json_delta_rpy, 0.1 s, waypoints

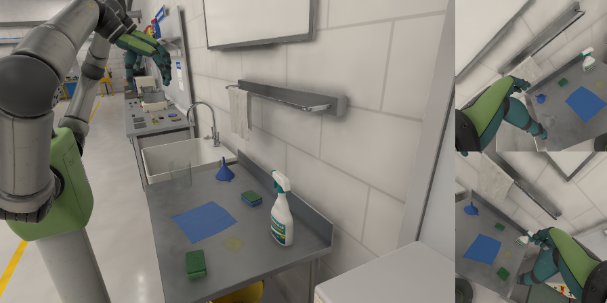R 391 -97 617, 0 0 -100, 100 7 0, 82, tips 15 -2 124, 21 95 126, 4 96 125, -12 96 122, -28 97 106. L 427 176 651, 0 0 -100, -100 -5 0, 96, tips 15 12 123, 21 -106 124, 4 -106 125, -13 -107 122, -28 -104 102. Camera 367 -900 689, 27 89 -37, 94 -32 -8

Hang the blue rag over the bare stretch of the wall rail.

{"right": {"position": {"x": 39.7, "y": 27.1, "z": -87.7}, "rotation": {"roll": 0.1, "pitch": 0.1, "yaw": -0.9}, "grip": 0.49, "thumb": {"thumb_x": 0.0, "thumb_y": 19.1, "thumb_z": 0.0}, "index": {"index_x": 0.0, "index_y": -18.4, "index_z": 0.0}, "middle": {"middle_x": 0.0, "middle_y": -19.1, "middle_z": 0.0}, "ring": {"ring_x": 0.0, "ring_y": -19.3, "ring_z": 0.0}, "little": {"little_x": 0.1, "little_y": -13.7, "little_z": 3.9}}, "left": {"position": {"x": 0.1, "y": 0.0, "z": 0.0}}}
